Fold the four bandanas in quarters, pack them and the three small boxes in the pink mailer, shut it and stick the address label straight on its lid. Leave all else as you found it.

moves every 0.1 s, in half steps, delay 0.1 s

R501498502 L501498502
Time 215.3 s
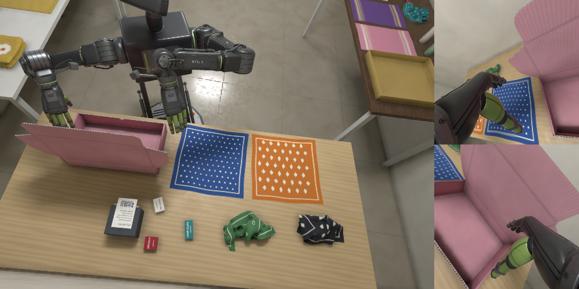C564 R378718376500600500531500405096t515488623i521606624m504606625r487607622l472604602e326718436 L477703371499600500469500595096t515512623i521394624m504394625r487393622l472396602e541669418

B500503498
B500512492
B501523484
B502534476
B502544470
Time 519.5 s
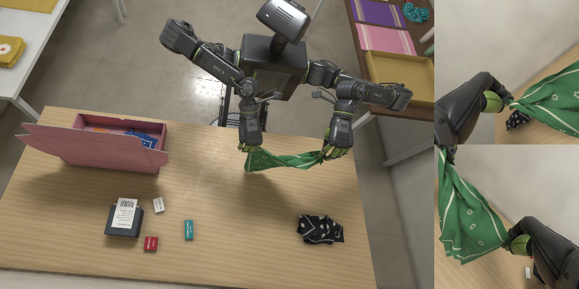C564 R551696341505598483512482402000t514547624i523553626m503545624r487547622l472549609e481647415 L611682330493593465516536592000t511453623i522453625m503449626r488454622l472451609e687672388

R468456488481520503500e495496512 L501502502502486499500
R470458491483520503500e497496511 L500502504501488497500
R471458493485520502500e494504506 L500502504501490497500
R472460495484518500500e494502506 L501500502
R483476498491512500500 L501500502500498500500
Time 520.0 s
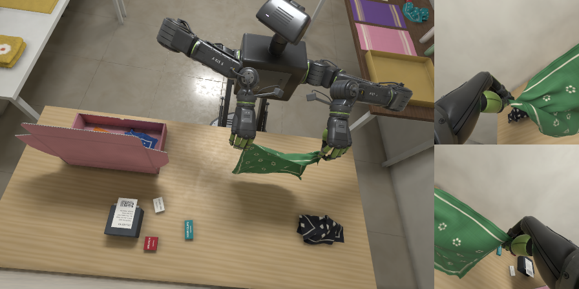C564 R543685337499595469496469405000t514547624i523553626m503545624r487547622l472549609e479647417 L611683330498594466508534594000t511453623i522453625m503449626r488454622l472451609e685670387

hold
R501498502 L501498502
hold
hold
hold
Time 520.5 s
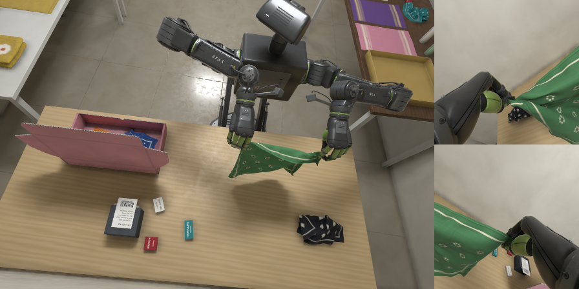C564 R542684337498594466493466406000t514547624i523553626m503545624r487547622l472549609e479646418 L611683330498594466507534594000t511453623i522453625m503449626r488454622l472451609e685670387

hold
hold
hold
L499498503
hold
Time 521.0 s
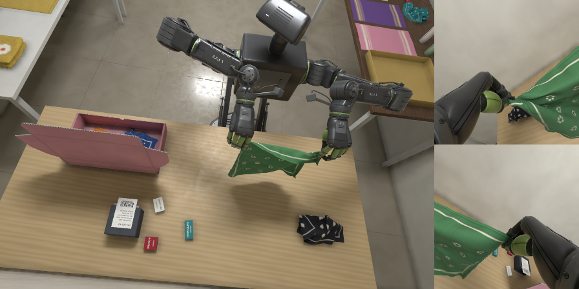C564 R542684337498594466493466406000t514547624i523553626m503545624r487547622l472549609e479646418 L611683330498594466507534594000t511453623i522453625m503449626r488454622l472451609e685670387

hold
hold
hold
hold
hold
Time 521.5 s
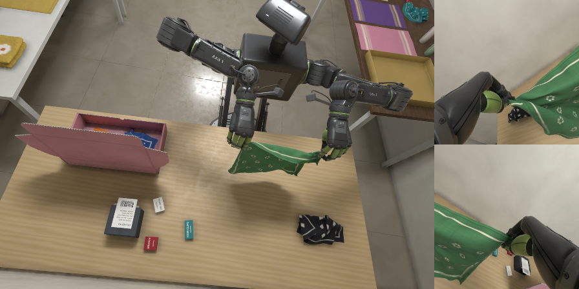C564 R542684337498594466493466406000t514547624i523553626m503545624r487547622l472549609e479646418 L611683330498594466507534594000t511453623i522453625m503449626r488454622l472451609e685670387

hold
L501498502501500502500
R503490501497500499500 L501506502504500507500
R507482501496498500500 L501516502505502513500
R512476500496496500500 L504526503507506521500
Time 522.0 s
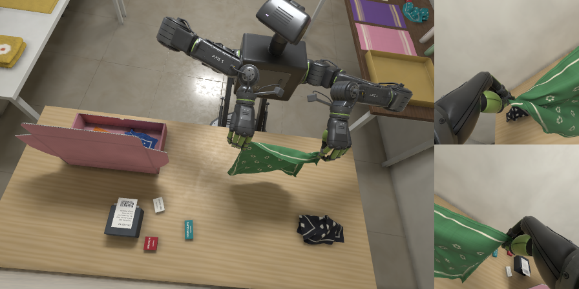C564 R542682336498594465494465407000t514547624i523553626m503545624r487547622l472549609e479646418 L611685330493594468506532594000t511453623i522453625m503449626r488454622l472451609e686672387

R513472499496496500500 L505534502508508527500
R515470498496498500500 L504538500509508529500
R518470499493496499500 L504538500509508529500e532538521
R520472498493496499500 L503538501509508529500
R520472498494496501500 L500538500509506529500
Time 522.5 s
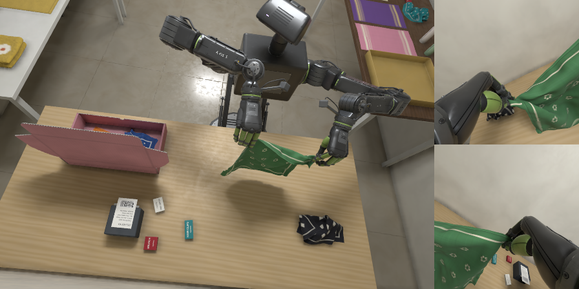C564 R547675335499592460497460408000t514547624i523553626m503545624r487547622l472549609e482644417 L611695330466591478506526596000t511453623i522453624m503449626r488454622l472451609e696683392

R521474500494496501500 L500540500511508528500
R521476500495496498500 L500540500511508528500
R522476499495496498500e516488500 L498538501509508529500
R522478499493496499500 L497538499509508529500
R525478500 L497538499508506527500
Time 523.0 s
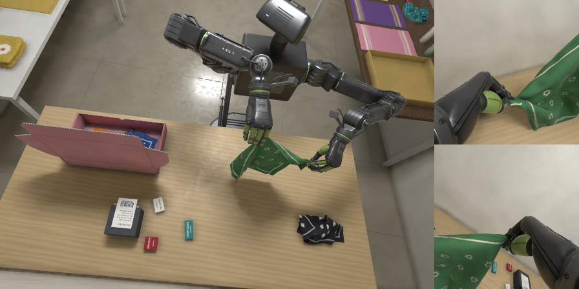C564 R554668334501589455501455411000t514547624i523553626m503545624r487547622l472549609e486642417 L610706330441580490507518598000t511453623i522454624m503449626r488454622l473451609e702694397

R525480500496496500500 L494540501509502529500
R528482501494494501500 L488542502512502530500
R530482500493496499500 L480540502511502528500
R531482499495496498500 L474540503509502529500
R531484499495496498500 L470542503509502529500
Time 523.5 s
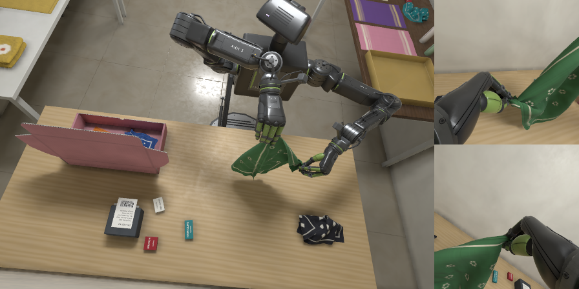C564 R561664333502587451504451413000t514547624i523553626m503545624r487547622l472549609e490640415 L606716330423564498506511599000t511453623i522454624m503449626r488454622l473451609e704701400

R534484499495496498500e526488497 L463542503511502528500
R537484500495496498500 L460542502511502528500
R539484501493496499500 L456542504510502531500e485532481
R537486500493496499500 L456540504509502529500
R530490500496496500500 L463530504507502521500
